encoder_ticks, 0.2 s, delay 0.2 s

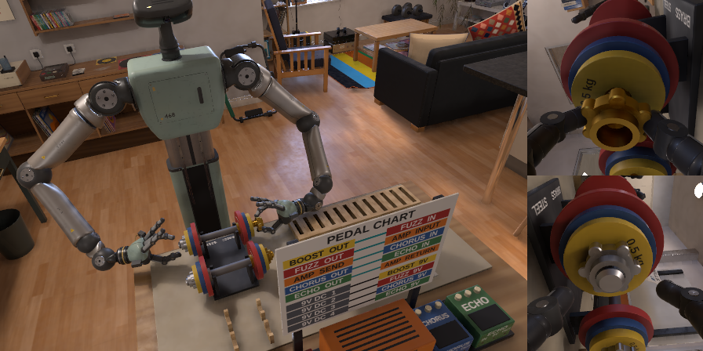R joints 20 62 -74 91 6 57 39, 403 -157 99, 20 98 4, -2 -4 100, 64, tips 0 -42 144, 23 103 129, 0 40 147, -23 98 133. L joints 2 47 -31 83 -49 55 -10, 403 153 96, 18 -98 9, 27 -4 -96, 38, tips 0 29 144, 23 -83 143, 0 -27 146, -23 -77 145. Torso joints 839. Base. Camera 1319 -76 980, -78 22 -59, 33 94 -8
2280,2748,1204,3081,2119,2697,2488,64,0,-42,144,23,103,129,0,40,147,-23,98,133,2068,2582,1697,2995,1486,2676,1936,38,0,29,144,23,-83,143,0,-27,146,-23,-77,145,839,0,0,2048

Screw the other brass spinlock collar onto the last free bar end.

2280,2748,1204,3082,2119,2696,2488,65,0,-42,144,23,102,130,0,40,147,-23,102,129,2070,2588,1694,2991,1483,2687,1933,23,0,4,135,23,-84,143,0,10,130,-23,-77,145,839,0,0,2048
